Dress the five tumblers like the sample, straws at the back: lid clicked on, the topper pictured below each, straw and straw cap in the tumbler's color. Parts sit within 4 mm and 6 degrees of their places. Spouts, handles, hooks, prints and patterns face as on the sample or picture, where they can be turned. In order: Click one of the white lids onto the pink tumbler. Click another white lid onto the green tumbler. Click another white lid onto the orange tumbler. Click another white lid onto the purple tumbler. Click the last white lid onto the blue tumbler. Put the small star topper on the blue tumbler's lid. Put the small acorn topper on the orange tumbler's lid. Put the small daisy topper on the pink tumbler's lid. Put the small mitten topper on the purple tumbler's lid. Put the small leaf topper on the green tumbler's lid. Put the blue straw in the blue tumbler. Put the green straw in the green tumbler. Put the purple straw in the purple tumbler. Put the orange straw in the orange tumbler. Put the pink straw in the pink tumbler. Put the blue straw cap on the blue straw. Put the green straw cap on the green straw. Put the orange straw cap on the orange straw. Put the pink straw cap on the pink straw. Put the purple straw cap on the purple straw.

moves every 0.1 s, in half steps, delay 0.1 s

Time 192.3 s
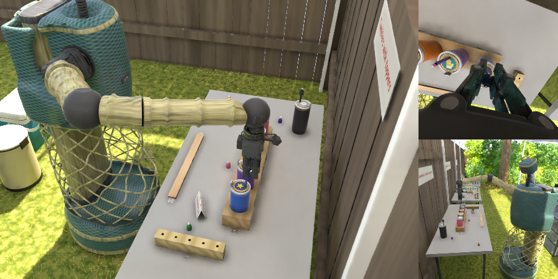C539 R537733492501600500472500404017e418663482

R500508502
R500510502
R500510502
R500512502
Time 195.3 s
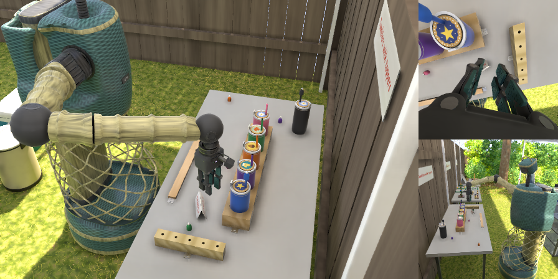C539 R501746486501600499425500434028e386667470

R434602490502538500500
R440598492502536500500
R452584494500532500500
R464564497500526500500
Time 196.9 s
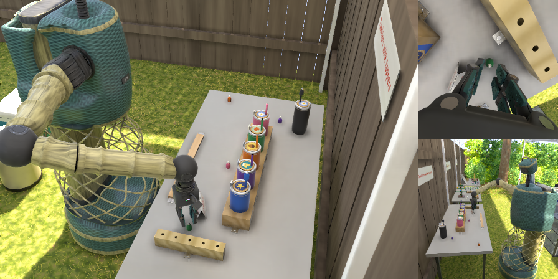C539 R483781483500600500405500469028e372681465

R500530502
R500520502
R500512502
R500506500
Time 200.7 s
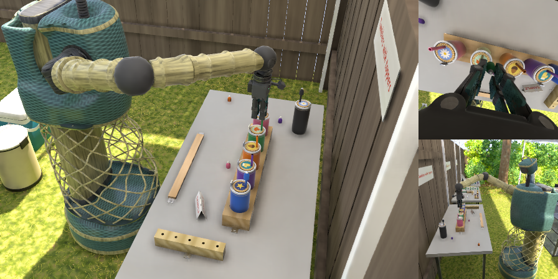C539 R552729570500600500469500405018e450653509

R506506506
hold
R500502500500498500500
hold
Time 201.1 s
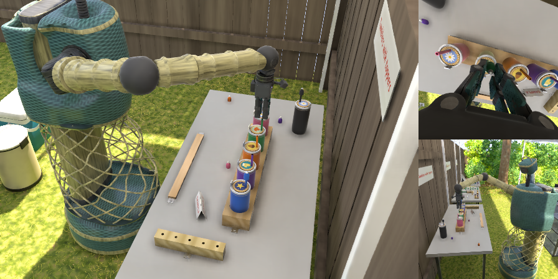C539 R554731572500600500472500404018e453654511

hold
hold
hold
R496500502
R494502504
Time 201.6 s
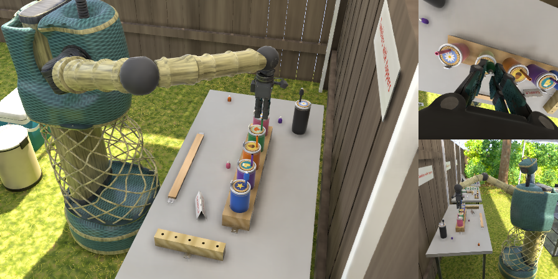C539 R554731572500600500473500404018e453654511

R492502506
R490504506
R492504506
R496506504
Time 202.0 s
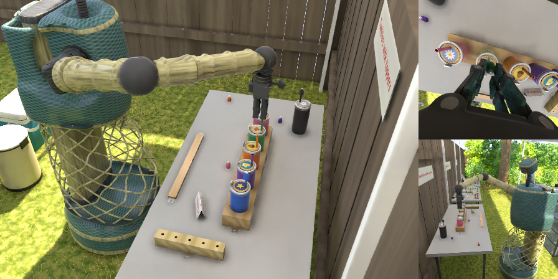C539 R552732573500600500472500404018e452654511

R498510502
R500512502
R500512502
R500510500
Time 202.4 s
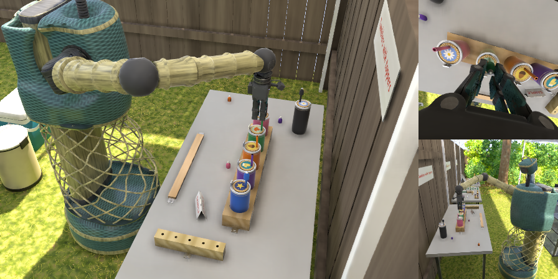C539 R552734573500600500473500404018e452654510

R500510500
R500510500
R500512500
R500512500
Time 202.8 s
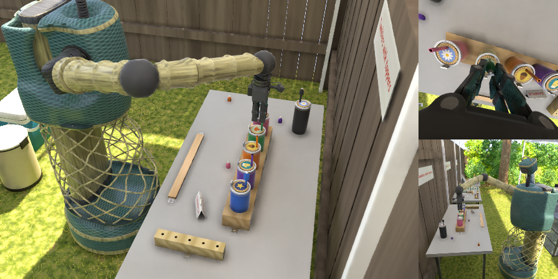C539 R552736573500600500473500404018e453655510

R500512500
R500510500
hold
hold
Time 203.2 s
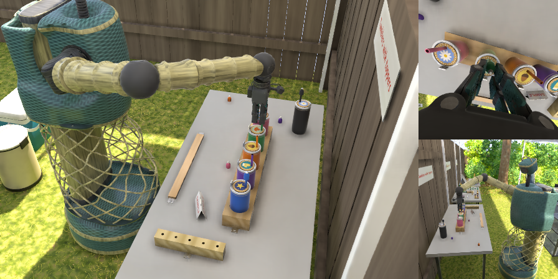C539 R552738573501600500473500404018e453656510

hold
R500502500
R500500500500500500518
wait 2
R500498502
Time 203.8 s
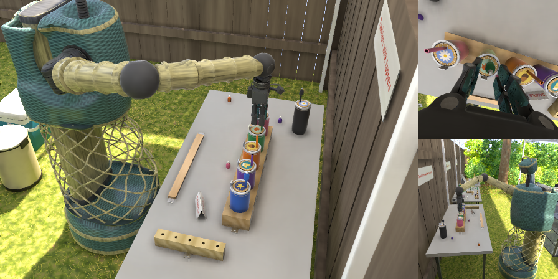C539 R552738573501600500473500404036e453656510

hold
hold
hold
R500490500
R500478502
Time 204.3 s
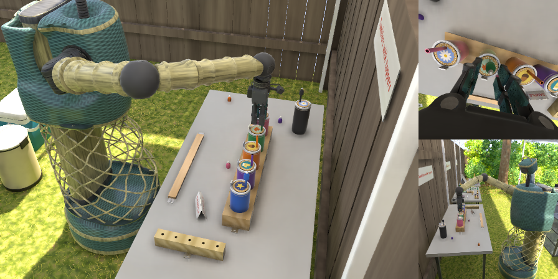C539 R552738573501600500473500404036e453656510

R498464504
R498454510
R495452530
R490460552
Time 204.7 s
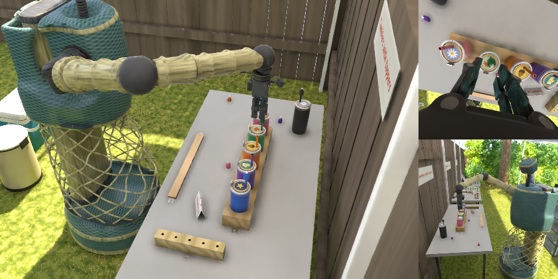C539 R552729575501600500472500404036e452653511

R485482578
R483506597
R480528611
R480538613
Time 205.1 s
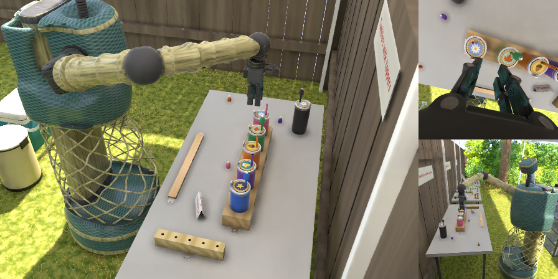C539 R548727593501600500472500404036e456649517

R478548615
R478552611
R480556613502500500500
R480556613
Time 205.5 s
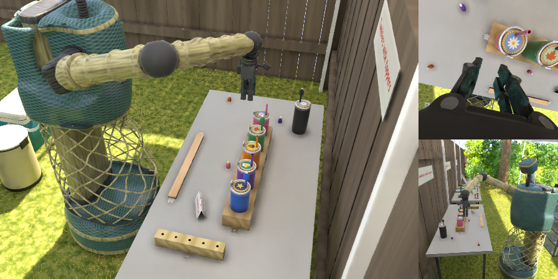C539 R544738618501600499472499404036e465650530

R478558611
R478558609
R480560609
R480560609
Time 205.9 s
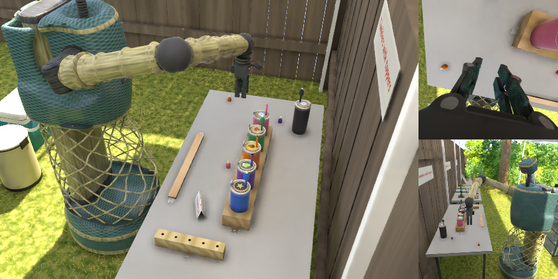C539 R539751643500600500472500404036e475655546

R480560609
R480560607e535528589
R481560603
R483558595
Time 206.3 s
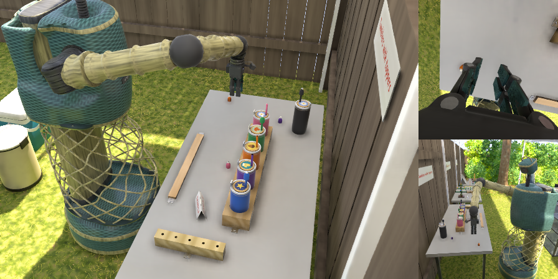C539 R535764667500600500472500404036e484661565

R485552580
R490540558
R493530536
R497518518
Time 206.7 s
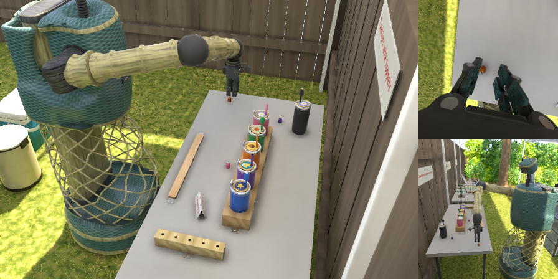C539 R532775683500600500472500404036e489669581

R498508506
hold
hold
R500500500
hold
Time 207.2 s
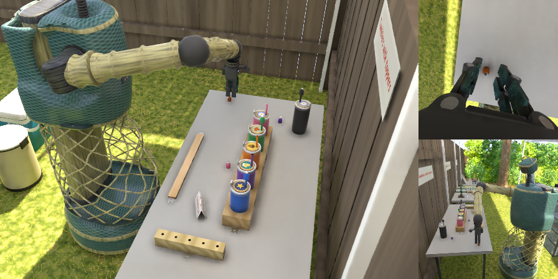C539 R532776684501600500472500404036e490670583

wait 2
R500506500
R500512502
R502522502
R502532502
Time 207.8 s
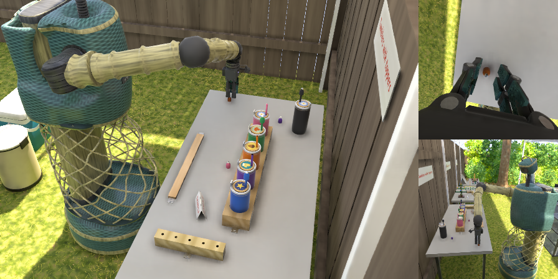C539 R532778685500600500472500404036e490671583

R500534500
R500530500
R500522500
R500514500
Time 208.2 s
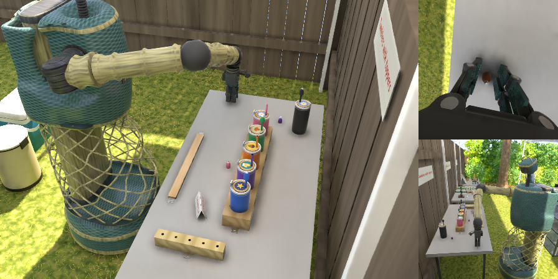C539 R532786685500600500472500404036e491676584

hold
R500502500
R500500500500500500476
hold
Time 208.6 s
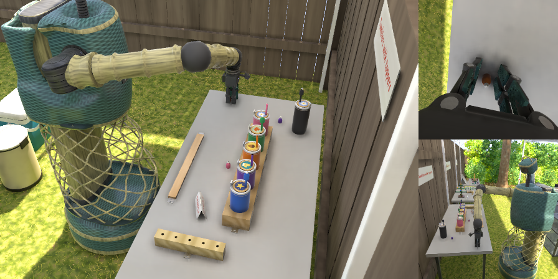C539 R532787685500600500472500404036e491677585

hold
hold
hold
R500500500500500500492
hold
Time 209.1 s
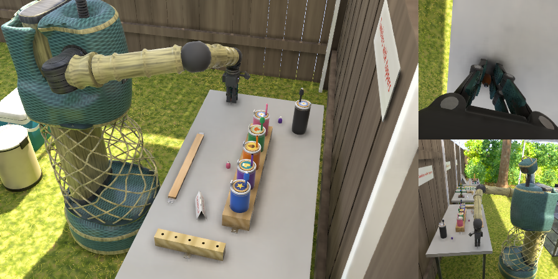C539 R532787685500600500472500404017e491677585

hold
R500490500
R500480498
R500466488e494474490
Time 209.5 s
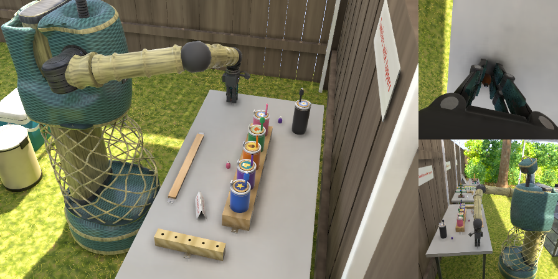C539 R532786685500600500472500404017e491677585

R503454476
R507442456
R508434438
R511434416
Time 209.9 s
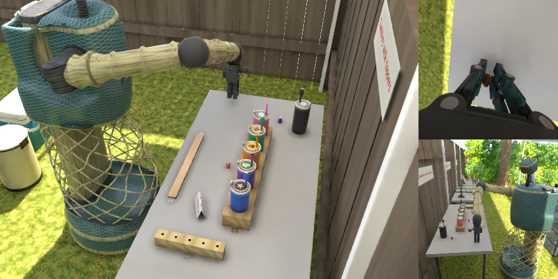C539 R533776679501600500472500404017e489670579

R515436402
R517440397
R516440394
R516438394e461464419
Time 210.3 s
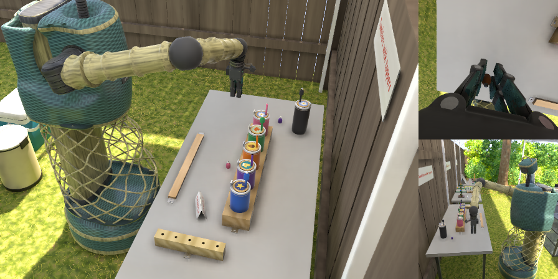C539 R536762659501600501472501404017e483661560

R516438394e459464425
R515440396
R516440394
R516440392
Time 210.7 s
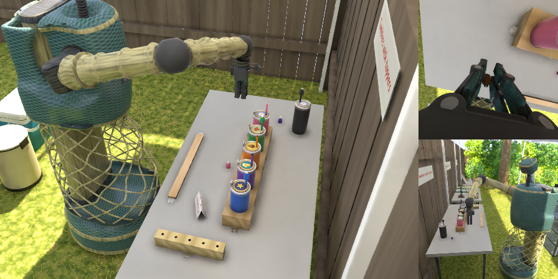C539 R540749636501600501472501404017e474654542

R518440393
R518442395
R516444394
R516448392
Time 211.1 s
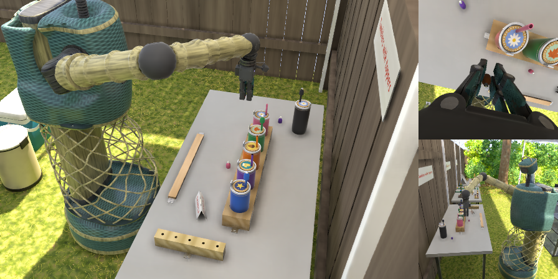C539 R543736612501600501473501404017e463650526

R518454389
R518466387
R518476385
R520486383
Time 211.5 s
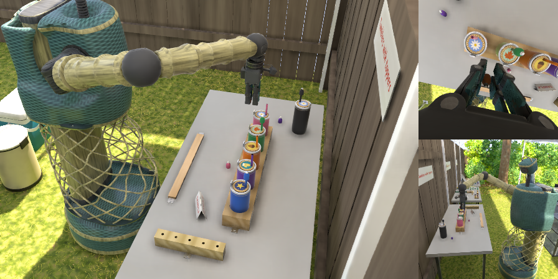C539 R547726587501600501473501404017e453649514

R518498383
R518510385
R518516391
R515520410
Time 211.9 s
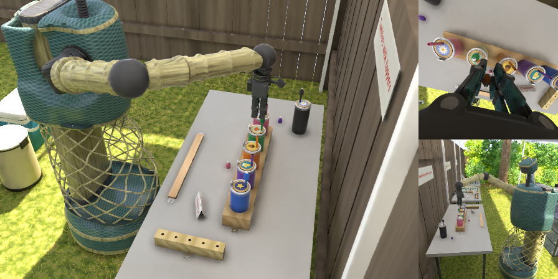C539 R551725561500600501472501404017e446653504

R510520432
R505518460
R503514480
R502510492
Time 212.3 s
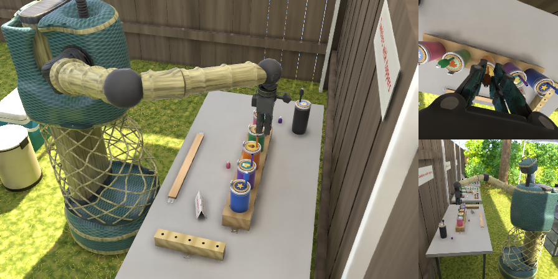C539 R553730545500600501472501404017e443657500

hold
hold
hold
hold
hold
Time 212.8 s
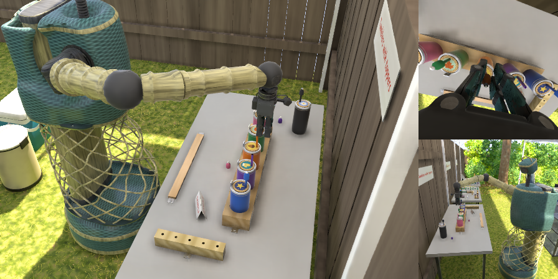C539 R553731544500600500472500404017e443658499

hold
R498500502
R494502504
R490504506
R490504506
R490504506
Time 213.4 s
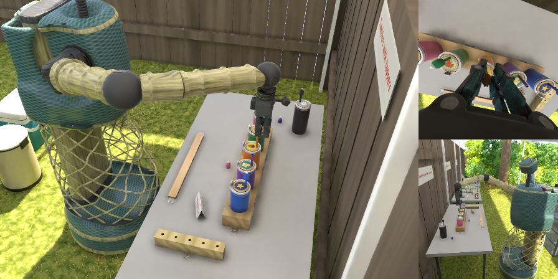C539 R552732545501600500472500404017e442658499

R494506504
R498508502
R500510500
R500510500
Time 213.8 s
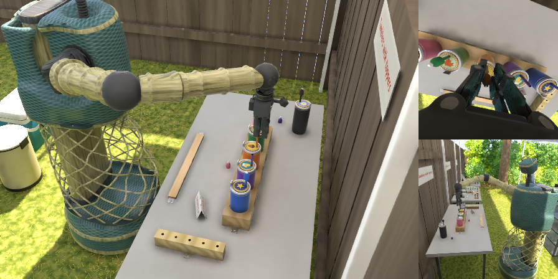C539 R551733545500600500472500404017e442658498

R500510502
R500510502
R500512500
R500512500
